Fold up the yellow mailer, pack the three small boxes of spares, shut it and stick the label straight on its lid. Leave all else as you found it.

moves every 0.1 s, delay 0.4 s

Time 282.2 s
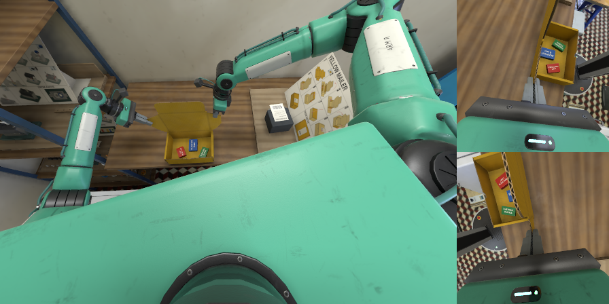C566 R486643360474597498501502600002e583550356 L411650356561579508516498401002e379620260 E482566

R498500493501519500500e493503502 L506501491501481501500
R497499494501520501500 L506500491501481501500
R497499494501520501500 L507500492500481500500
R497499494501519501500 L508500492500481500500
R497499494501519501500 L508500492500481500500
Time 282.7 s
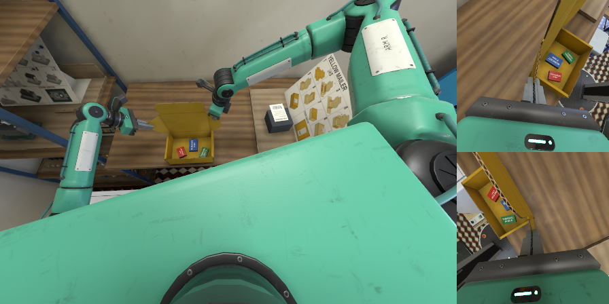C566 R486643357476597508534501594002e582550357 L412650351554579530549499413002e379626245 E482566

R496499494501519501500 L508500493501482500500
R496499494502519501500e489506502 L508500493501482500500
R496499495501519501500e488504502 L509500494500481500500
R496499495501519501500 L509500495500481500500
R496499496501519501500 L510501496500482500500
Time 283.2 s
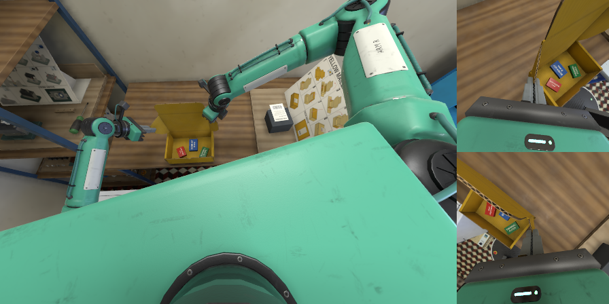C566 R484643355481597517565500576002e579552358 L415650347540578548577500436002e383632232 E482566

R496499496501519502500 L510501495501482500500
R495499496502519502500 L509501495501481500500
R495499496501518501500e486507501 L509500496501481500500
R495499496501519501500e486506501 L509500497500481500500
R496499497501519502500e487507500 L509500499500482500500
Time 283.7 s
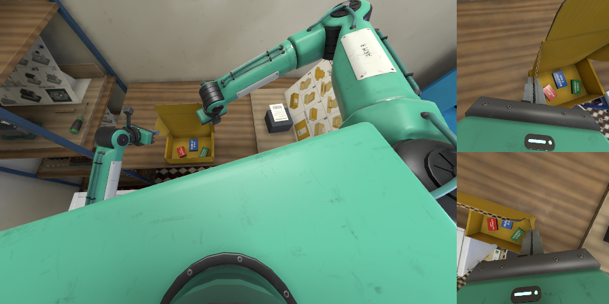C566 R482643352488596524587499548002e573556359 L419651345520577560594501467002e393638225 E482566

R496499498501518502500e488506500 L509501500501482499500
R496499498502518502500 L509501499501481499500
R496500495503518502500 L509501497503482500500
R496501493505516502500 L508503495505484500500
R498503488511510503500 L505506492511490501500
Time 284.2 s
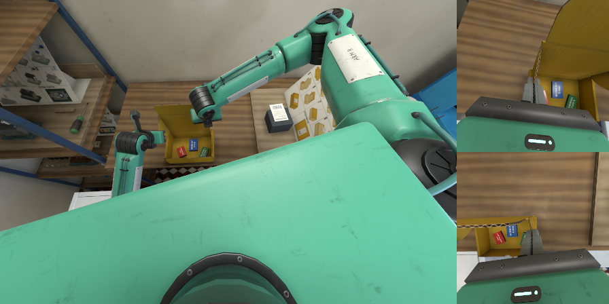C566 R480643351496596529599499515002e565560359 L424651344499576565600500502002e409645223 E482566

R501506483516502503500 L501510488516497502500
R502507481519498502500e479509498 L499512486518502503500
R502508481519497501500e475510497 L498512486518504504500
R502510483518496501500e474513495 L497514488518504504500
R503511484518495500500 L498515490517504505500
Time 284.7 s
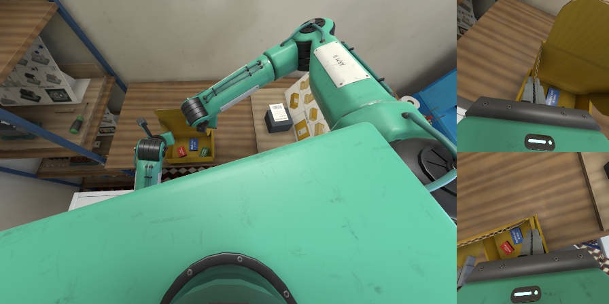C566 R478645347502591541599503490002e557564358 L427652341482568571596496527002e426649218 E482566

R504511485518495500500 L498514491517505506500
R504511486517495500500 L498514492516504506500
R503510488515495500500 L497513493514503505500
R502507490512496500500e480511492 L498510495511502504500
R501503494 L499506497505501503500
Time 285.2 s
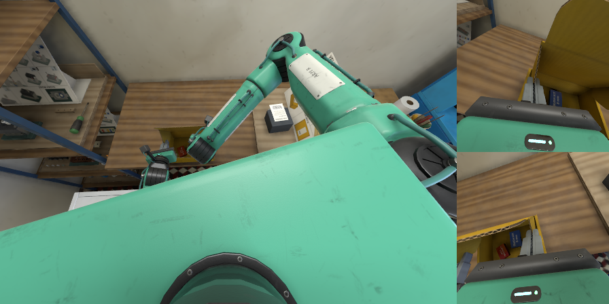C566 R479651340498572570600504499002e544571357 L427659336486538591598494517002e426645194 E482566

L499503499501499502500
hold
hold
R501498498500499501514
hold
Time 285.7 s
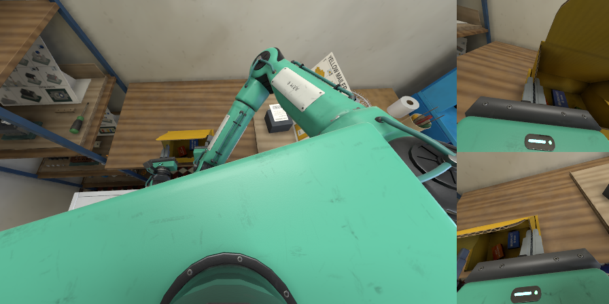C566 R480655336495556583600502505002e533579352 L426664333491519598599496510002e433643187 E482566

hold
hold
R501498498
R505491487500500499500
R510484477500498498500
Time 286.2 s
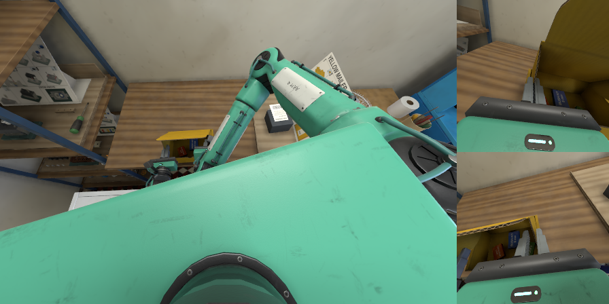C566 R480655335494556583600502506016e533579352 L426664333490519598599497511002e434643187 E482566

R522482477498493496500e504490504
R532485486496489493500e515477511
R529486495495487490500e518469513 L501499499
R518487502494486489506e516464511
R506487508494485489500e515459510
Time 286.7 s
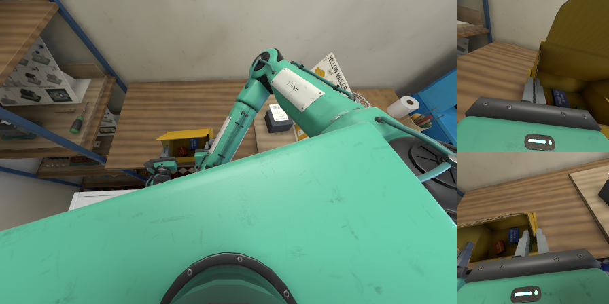C566 R483651329493557582600501509016e532579352 L426664333489519598599498511002e435643187 E482566

R498486511494486490507e513457507
R494485513495486490500e515458506
R492485512495486490504e520466505
R491486512494486490500e526472504
R490486512494486490504e526478502
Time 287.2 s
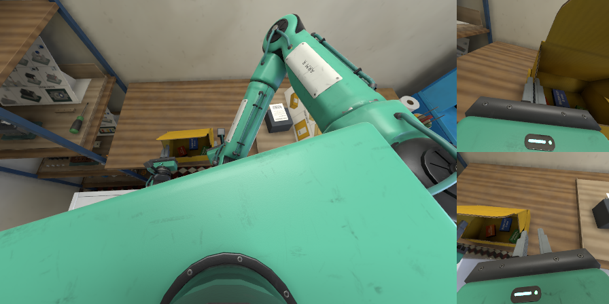C566 R492643329484567572593485535026e540563358 L426664333489519598599498511002e434643187 E482566

R489487511494485490500e518476499
R488488509494485490504
R486490507495486490500
R484492505495486490504
R482494503494485490500
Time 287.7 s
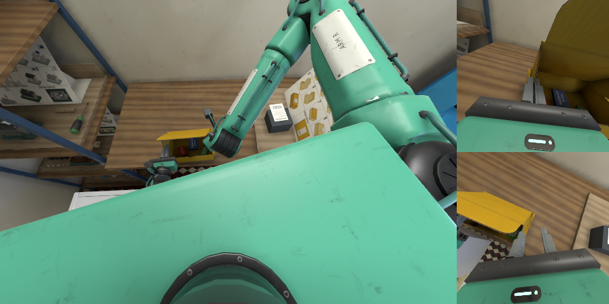C566 R487636336480578559576475560034e550545360 L426664333489519597599498512002e435643187 E482566

R480495502494486490504
R479496501494486490500e481479493
R479497499494486490504
R479497499494486490500
R479497499495485490504
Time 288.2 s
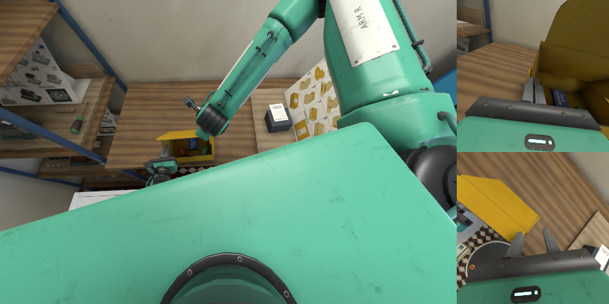C566 R479632339481588544552471580046e551531358 L426664333489519598599498512002e435643187 E482566

R479497499495485490500
R479498499494486490504
R479498499494486490500
R480499497494486491507e480503495
R485507491496489493500
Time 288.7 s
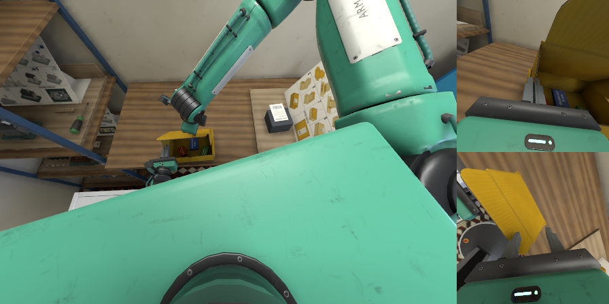C566 R467630340488595530523473594054e540522354 L426664333489519598599498511002e435643187 E482566

R491517485497492495503
R497526483
R500532486
R501537496e486524500
R500536506501500501490
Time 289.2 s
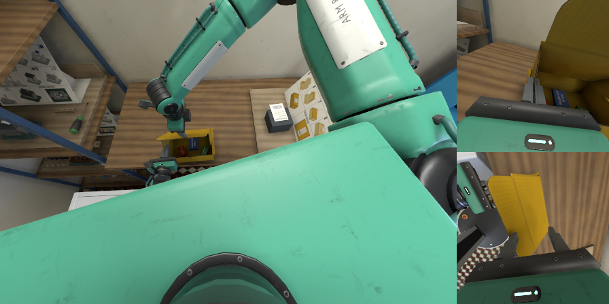C566 R457632337498598518497482598068e529523352 L426664333489519598599498511002e435643187 E482566

R500527513
R501518514501500500475e505521505
R501509506e505515504
R502507496500501501500e500509501
R502505494e499505500
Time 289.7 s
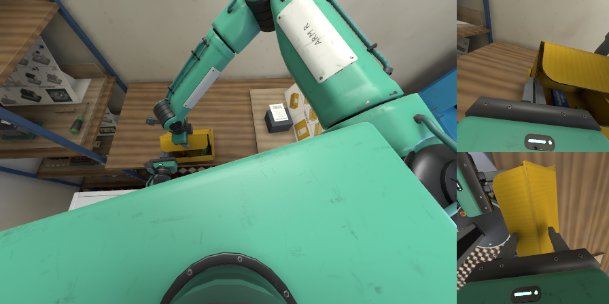C566 R456649335499599517494483598058e522534352 L426664333489519598599498512002e435643187 E482566

hold
hold
R502504498499500500500
hold
L502497500499501500510
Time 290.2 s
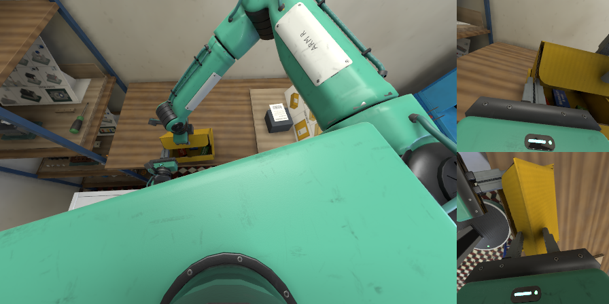C566 R456651337499598518494482598042e522539353 L426665333489518598599498512002e437643187 E482566

hold
hold
L501500500
R502502500 L501499498
L502497486
L503493472
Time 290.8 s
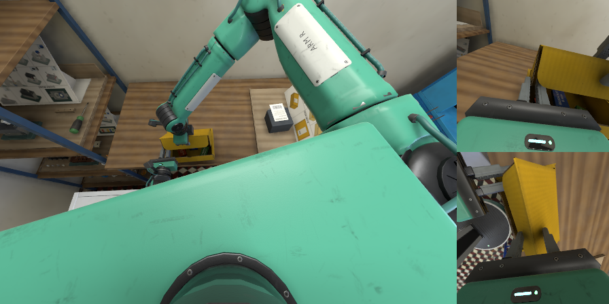C566 R456652336499598518494482598041e522539353 L426664333489519598599498511012e435643187 E482566

L498487463
L489482463500500500507
R501504498504499501500 L476477472
R502508496509498501500e493509498 L468475483500500500503
R502512494512498501500e491519498 L469477489
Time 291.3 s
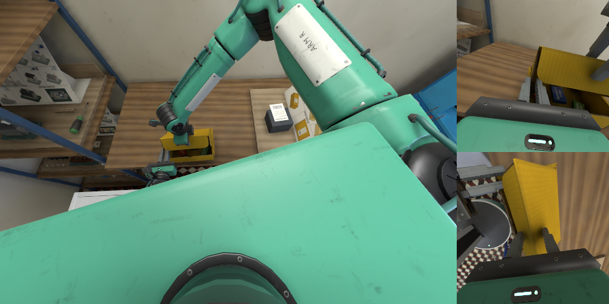C566 R456652336499599517494483598041e522539353 L426662325490519598599498511012e435641181 E482566

R501515494514499501500e491526498 L477483492
R501515494516500502500e489531496 L489489496e489496497
R502515493516500503500e490534495 L498496499e497501500
R502515494516500503500e491535494 Le500500501
R501515496515500502500e492536493
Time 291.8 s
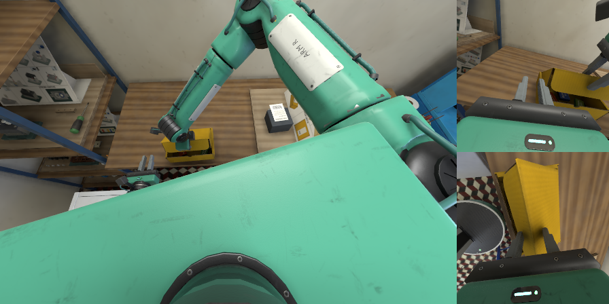C566 R456657335498595530491470595041e520544352 L413651314490520598599498511022e421632168 E482566

R501512497512500502500e494531493
R501509498509500502500e495522494
R501505498505500501500e497513496
L501499499
hold
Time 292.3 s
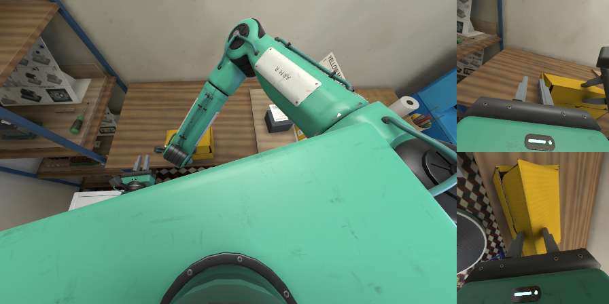C566 R456664332495584555492445583041e514561349 L411649314490520598599498511022e418630167 E482566

hold
R502500497496500500510e512507505
R502501494491499500526e521513508
R503503491488499499500e521510508
R503505489487499499504
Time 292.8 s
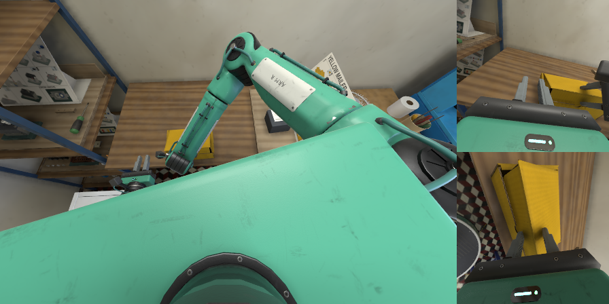C566 R456666331495580560492440580040e513567348 L411650314490520598599498511022e418630167 E482566

R502510489488499499500
R501514491490500499500
R502515494494500499500
R502513497
R501513498499500500500
